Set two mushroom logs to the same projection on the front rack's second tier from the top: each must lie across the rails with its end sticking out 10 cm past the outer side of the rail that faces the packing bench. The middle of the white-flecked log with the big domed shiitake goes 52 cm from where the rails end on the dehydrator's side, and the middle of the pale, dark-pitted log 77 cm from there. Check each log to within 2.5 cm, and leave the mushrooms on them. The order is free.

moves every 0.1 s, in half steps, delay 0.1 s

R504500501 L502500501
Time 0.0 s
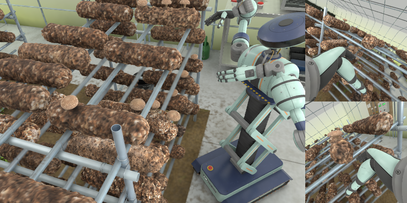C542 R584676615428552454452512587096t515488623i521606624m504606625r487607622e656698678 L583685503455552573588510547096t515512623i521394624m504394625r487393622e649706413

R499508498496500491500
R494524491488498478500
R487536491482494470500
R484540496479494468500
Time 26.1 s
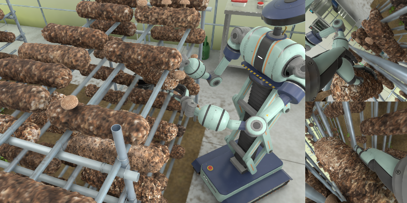C542 R485722567416471455458589520000t556603575i523609623m507601626r487594621e596767602 L516734535427492568438467429052t516487624i521420625m504420625r487419622e613730454

R540490589m495488500e523506519 L537496587
R540492589501502502500m495490499e524504521 L538498589500502500500
R540492589501502502500m496492499e523504517 L535496588500504500500
R540494589501502502500m499495499e520504513 L537496587t496497500
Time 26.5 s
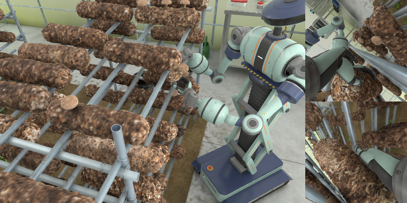C542 R492721586415470457459589521000t556603575i523607624m501597626r487594621e604769610 L523734553428492569436468430052t516487624i521420625m504420625r487419621e612732459

R539496587m504498499e519502524 L537496587
R537496579m507500500e518498537 L535498580r500503500
R535494570m507500501e514496540 L533498572t495498500
R530492558m507500502e509494533 L528496561
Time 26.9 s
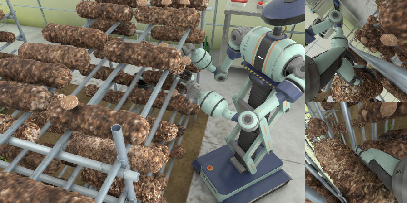C542 R499722604414470458459589521000t556603575i524608623m502599624r487594621e612770617 L529735571429492570435468431051t516486624i521420625m504420625r487420621e609732466

R525492549m506498502e505494526 L526496551
R521494540m503496502e499494519 L521496540t495498500e488494526
R516492531m498492502e495494512 L518496530e487488520
R511492518m494490501e486496504 L513494517r500501501e491492515
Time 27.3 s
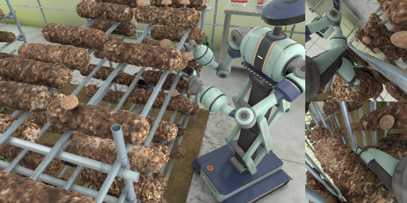C542 R504723616414470458459589521000t556603575i524609623m509603626r487594621e619769625 L534735583429492570435468431051t515486625i521420625m504420625r488421621e606730471

Rm493489500e481498499 L508494506t495499499e497500511
Rm493491499 Le499506511
Rm495492499
Rm499494499
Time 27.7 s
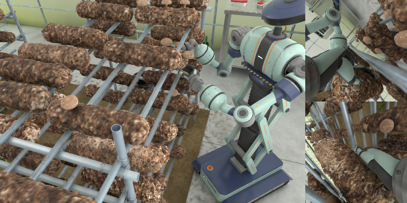C542 R504723618414470458459589521000t556603575i523609623m501599626r487594621e619769626 L534736584429492570435468431050t515485624i521420625m504420625r488419622e605730471

Rm504495499 Lt495500500r500502499
Rm507496499r501500501 Lt495501500r500501499
R508492498m507496499
R508494498501500502500m507496500 L508494500
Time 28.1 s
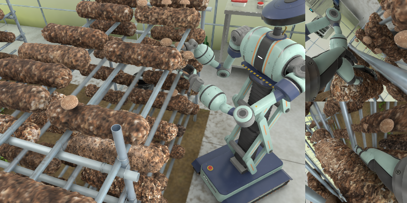C542 R504723618414470458459589521000t556603575i523609623m501600624r487594621e619769626 L534736584429492570435468431051t515486624i521420625m504420625r488420622e605729471

R510496499m507495502r500499500 L510496499e499500504
R513498501498500501500m505495503 L515498500e498496501
R517500502496500501500m502493504 L517498502t496501500e500498500
R517502502496502501500m498492503 L521498503r499500500e502504501
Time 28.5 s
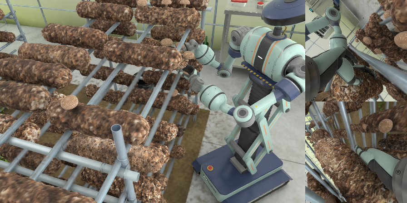C542 R505724618414470458459589520000t556603575i524609623m508601625r488594622e620769625 L535736584429492570435468431051t514486624i521420625m504420625r488420621e605728470

R519504501496502499500m494490502 L521498503501500502500e503508503
R517506502494500500500m493489500 L519498501e505510503
R515506500494500500500m493493499 L515498502e503510505
R511504501495500497500m495497498 L513496503t497500500r500501500e504512507
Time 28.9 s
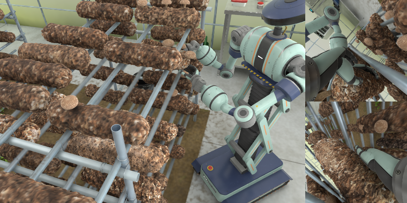C542 R507727618414469460460590516000t556603575i523608623m502600627r487594622e624770623 L538737584429491570435468431052t514487625i521420625m504420625r487419621e605728469

R508504500495500497500m500500498r500500499
R506506500495500497500m505501497
R504508501497500497500m508500498r501500499 Lt497500499
R504508501m508498499r502499500 Lr501501500
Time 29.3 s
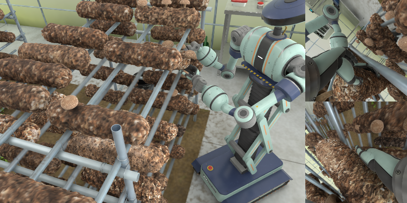C542 R508730619413470462463592512000t556603575i523610623m500601624r487595621e626770622 L539737585429491570435468431052t514487625i521420625m504420625r487419621e605728468

R506508498m507495501 Lt497500499
R506506498m505494503r501498501 Lt497500500r500502500
R504502501i500490503m501494504r499500501 Lr499503500
Rm496494504 L504494501r499504500
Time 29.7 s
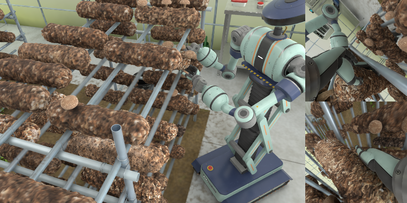C542 R508732618412470462464592512000t556603575i524606624m509600624r489594621e627771621 L539737585430492570435468431052t515487624i521420625m504420625r489417622e605728469

R504498501m493495503 Lr498505500
Rm493496501 Lt498499500
Rm493498498 Lr498506500
R506500507502500499500m495506496 Lt498498500
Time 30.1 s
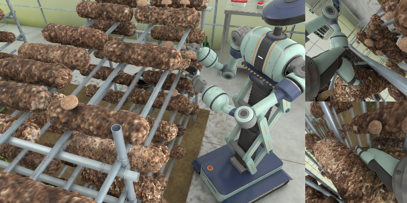C542 R508732618412471462464592512000t556603575i524604625m502597628r488594622e627771621 L539737584430491571435467431053t514488624i521420625m504420625r488417622e606728468

R509508518508498498500m499506496 Lr498506500
R513514534513496495500m503506497 Lr498507500
R519516551516494492500m505500500
R526514561517494487500m504498501 Lr498508499
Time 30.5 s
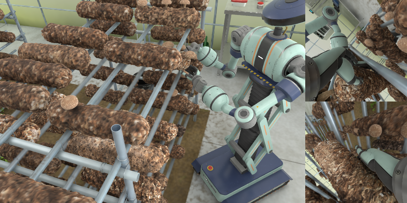C542 R509734621412474459465592516000t556603575i524599626m500602624r488594622e628770625 L539738584430492571435467431052t516487625i521420625m504420625r488417622e606728468

R532504568515494486500e503470567
R539486570512494489500 Lr498508499
R551466567507496494500 Lt495497499r499508499
R560456563504498499500 L508494506r499508499
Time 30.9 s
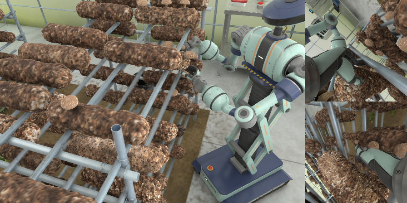C542 R515735634413487453473593525000t556603575i524597627m504600625r488594622e633764638 L539737585430492571435467431053t517488625i521420625m504420625r487418622e606728468

R569454560503504503500 L516492512500496500500
R578458560502508506500 L524492523500494500500t494496499r499509499
R587468558500510506500 L534492535500490500500
R591474549498508509500 L543492545501488502500t493495500
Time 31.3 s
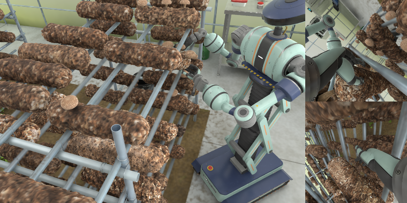C542 R528726647412487455473592528000t556603575i524597627m504600625r488594622e641760643 L541737586428492569437467430053t517488624i521420625m504420625r487418622e604726468

R589472531501502510500 L547490552502488501500
R585466511501492510500 L545492554502486499500t492494500r500509499e464430536
R583458493501484512500 L541494555502486499500e469440547
R584456488499478513500 L539496556500486500500e481470553
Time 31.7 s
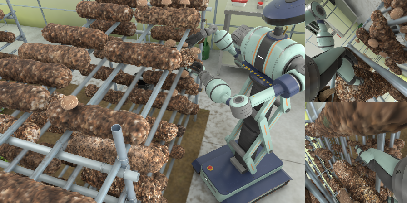C542 R546720653412482456467590528000t556603575i524597627m504600625r488594622e654759639 L549738595422491562443468424054t516489625i521420625m504420625r487418622e597710473

R586458488497472513500 L535496555500486500500t492493499r500509499e490496550
R589462491495470512500 L533496555500486500500e496512549
R592470495493474512500 L530500552501486502500e500524548
R596480496493482512500 L527504549501488502500t492494498r500510499e505534542
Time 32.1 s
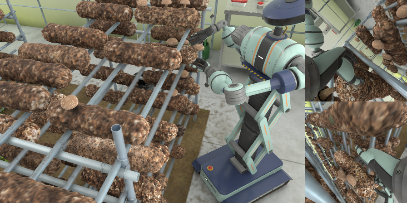C542 R564711650423474441456587520000t556603575i524597627m504600625r488594622e663757637 L556739606416492553452467419052t516487625i521420625m504420625r487419622e593703486

R597488493495496512500 L521506542500490500500t491494498e509540533
R601496490497506511500e523518428 L517510535500492500500e512546522
R601502490499512511500e489538420 L512518524500494500500r501510499e515556511
R595504494498512509500e460544432 L508522514t491494499e520560497
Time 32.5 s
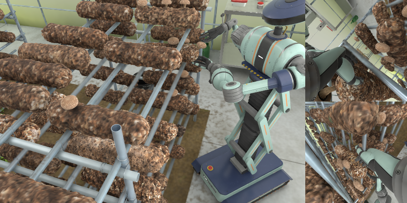C542 R584708649428467439448584515000t556603575i524597627m504600625r488594622e671758625 L560742614412492546459467415052t516487624i521420625m504420625r487418622e594710496

R584504505497508505500e449536462 L503526505r501511498e522560488
R572504514497502503500e452524490 L504530499t490494499r500511498e524560481
R558504516e456518505 L509530494e527558476
R542502512499498502500e463514508 L522526482500502500500e528556466
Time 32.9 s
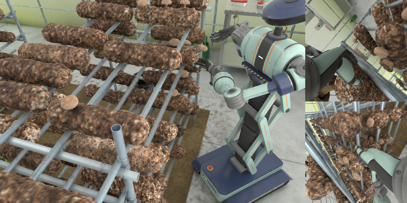C542 R603708649426463444446582518000t556603575i524597627m504600625r488594622e664765616 L561748616411491545460467415050t510485624i521420625m504420625r488424621e600725496

R522500507e474510505 L537522468500504500500t501499500r500499500e532556448
Re484508502 L548518454500506500500t507504501r500492501e535554435
L557510448500508500500t508505501r500491501e539550426
L557506448500508500500r500494501e541544427
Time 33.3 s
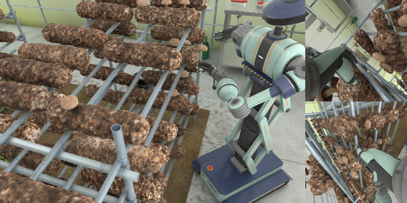C542 R607708650426462444445581517000t556603575i524597627m504600625r488594622e662765617 L567752610412491547457467416047t509482624i521420625m504420625r488426621e605734488

L547504459e536534441
L532502473500504500500e528522458
L516500490
hold
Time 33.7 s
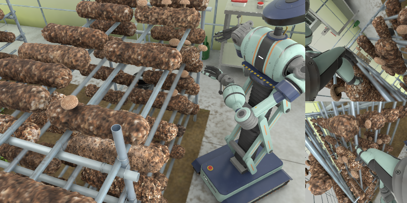C542 R607708650427462444445581517000t556603575i524597627m504600625r488594622e662765617 L577754601415492551454467418051t515486624i521420625m504420625r488419621e612741477

hold
hold
hold
hold
L504498501
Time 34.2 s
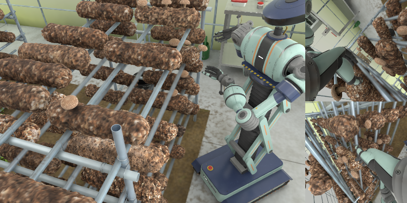C542 R607708650426462444445581517000t556603575i524597627m504600625r488594622e662765617 L577754600415492552453468418051t515486624i521420625m504420625r488419621e612742477

hold
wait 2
Lt510495501i500492500m500497500
Lt537477496i502473496m500481502r499491501
Lt553455482i504453485m500455497r498472499
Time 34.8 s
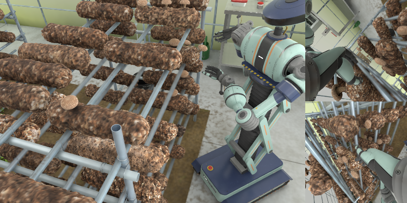C542 R607708650426462444445581517000t556603575i524597627m504600625r488594622e662765617 L577753600415492552453468418051t517485624i521418625m504420625r488419621e612742477

Lt544437464i505452478m500439483r496453489
Lt508431454i503468481m500453480r496450478
Lt487450464m500477485r497470483
Lt483473481i501492492m500490491r499487490
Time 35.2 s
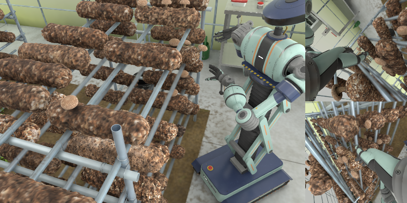C542 R607708650426462444445581517000t556603575i524597627m504600625r488594622e662765617 L577753600415492552453468418045t574423592i526365606m504359614r484374613e612742477

Lt492492495i501494494m500493493r499493493
Lt496498499i500502502m500505504r501503503
Lt498499500i498505506m500513511r503513510
Li497506507r503512510
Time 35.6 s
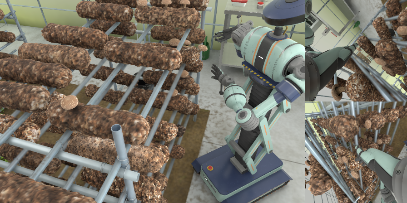C542 R607708650426462444445581517000t556603575i524597627m504600625r488594622e662765617 L577753600415492552453468418025t557397574i526360601m504353608r483361603e612742477

Li497512510m500514510r502513509
Li498512510m500515509r502514508
Li498513509m500515508r501514507
Li499514508m500514506r501515506
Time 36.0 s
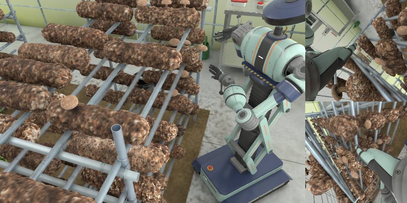C542 R607708650426462444445581517000t556603575i524597627m504600625r488594622e662765617 L577753600415492552453468418010t556396574i523373613m504369620r486377615e612742477

Li499514507m500511504r501513504
Li499511505m500508502r501511503
Lm500506501r501507501
Lm500505500
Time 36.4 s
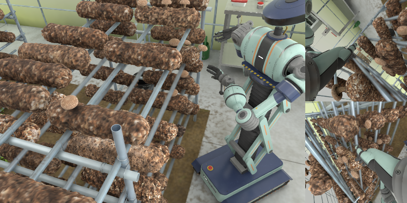C542 R607708650426462444445581517000t556603575i524597627m504600625r488594622e662765617 L577753600415492552453468418000t556396574i521393624m504385627r487394621e612742477

Lm500505500r500502500
Lm500505500
Lm500505500
L498494494502498501500m500505499
L492490486502494501500m500505499
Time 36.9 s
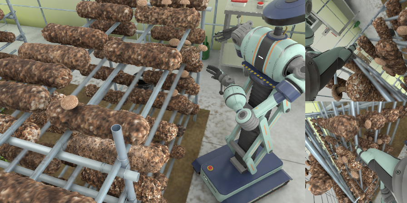C542 R607708650426462444445581517000t556603575i524597627m504600625r488594622e662765617 L577753600415492552453468418000t556396574i521395625m504393627r488398621e612742477

L479488466504490499500m500505499
L466486449505486497500
L451484430509482496500
L440480414509478496500
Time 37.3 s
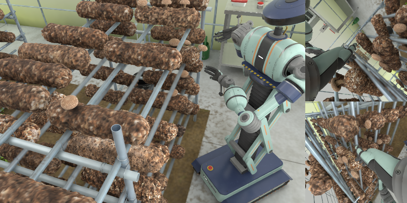C542 R607708650426462444445581517000t556603575i524597627m504600625r488594622e662765617 L572751594411491546459470414000t556396574i521395625m504399626r488398622e615742472

L436474405509474496500
L435466403511472495500
L438462405515470494500
L440460406515468496500
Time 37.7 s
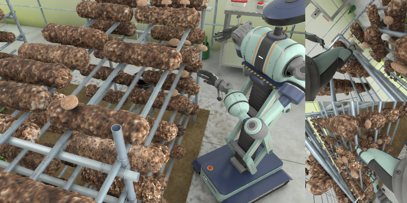C542 R607708650426462444445581517000t556603575i524597627m504600625r488594622e662765617 L557745571404492526476480405000t556396574i521395625m504400626r488398622e622743458

L447456406520466497500
L451456405522466496500e531512475
L454458404524464498500e533516483
L456458402529462499500
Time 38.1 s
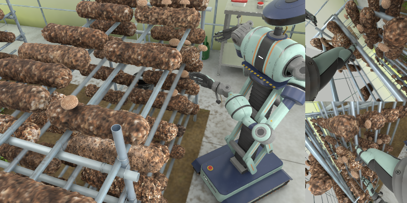C542 R607708650426462444445581517000t556603575i524597627m504600625r488594622e662765617 L546738553400494505496492400000t556396574i521395625m504400626r488398622e627745453

L459460399531460498500i500499499
L460464395531460498500
L461466390531460500500
L462468386530462503500i501496498
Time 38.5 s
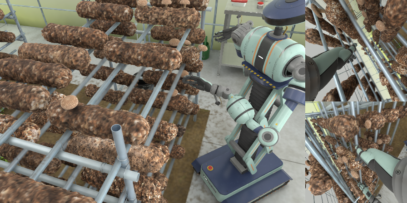C542 R607708650426462444445581517000t556603575i524597627m504600625r488594622e662765617 L537730530403498476523513404000t556396574i521397625m504400626r488398622e635751453

L463468383530462505500e512512507
L462466380529464507500e504506507
L460464380529466507500
L460460380527468509500
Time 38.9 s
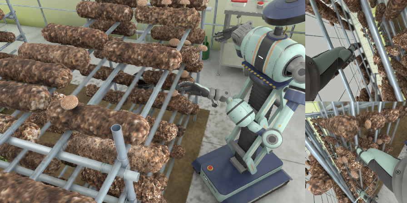C542 R607708650426462444445581517000t556603575i524597627m504600625r488594622e662765617 L527723501414505449549536421000t556396574i521398625m504400626r488398622e639754455

L463458382527470509500
L463456383528472511500
L464456387528472513500e465488515
L467458391529472515500e461484516
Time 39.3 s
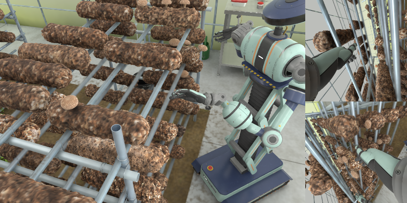C542 R607708650426462444445581517000t556603575i524597627m504600625r488594622e662765617 L520715478425511435560552439000t556396574i521398625m504400626r488398622e638754457

L470460394529472515500e456474505
L473462395529472517500e455462493
L478466398528472520500e455458487
L484470399528472522500e458454482
